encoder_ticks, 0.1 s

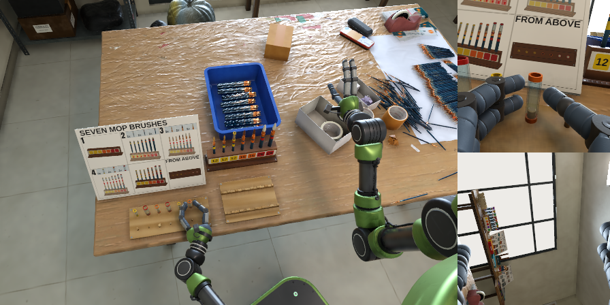R joints 25 5 131 0 -70 0, 598 -461 1160, 88 -41 26, -23 11 97, 126, tips 0 -75 146, 12 74 147, -12 74 147. L joints 6 -1 72 100 -63 -22, 620 131 802, 96 -27 0, -27 -96 0, 19, tips 0 18 146, 12 -17 146, -12 -18 146. Torso joints 583. Base. Camera 195 296 1912, 41 -32 -85, -57 -82 3
2333,2100,3537,2049,1248,2047,126,0,-75,146,12,74,147,-12,74,147,2120,2040,2863,3187,1326,1802,19,0,18,146,12,-17,146,-12,-18,146,583,0,0,2048

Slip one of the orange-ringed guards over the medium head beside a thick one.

2333,2100,3536,2049,1249,2047,126,0,-75,146,12,74,147,-12,74,147,2120,2040,2864,3186,1327,1803,13,0,13,146,12,-13,146,-12,-14,146,583,0,0,2048
